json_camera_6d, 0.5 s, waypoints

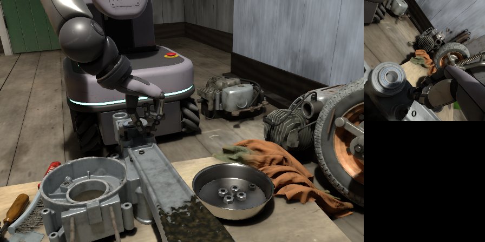R -66 11 621, 4 92 39, 93 -18 33, 4, tips 13 28 104, 13 51 106, 5 37 55, -8 36 49. Camera 465, -4 -92 -39
{"arm": {"position": [-0.066, 0.011, 0.621], "rotation": [-0.371, -0.353, 0.859, 0.928, -0.178, 0.328], "gripper": 0.004, "thumb": [0.013, 0.028, 0.104], "index": [0.013, 0.051, 0.106], "middle": [0.005, 0.037, 0.055], "ring": [-0.008, 0.036, 0.049]}}

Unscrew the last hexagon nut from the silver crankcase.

{"arm": {"position": [-0.066, 0.010, 0.621], "rotation": [0.769, -0.281, 0.574, 0.638, 0.283, -0.716], "gripper": 0.011, "thumb": [0.014, 0.022, 0.105], "index": [0.013, 0.055, 0.106], "middle": [0.005, 0.037, 0.054], "ring": [-0.008, 0.036, 0.049]}}
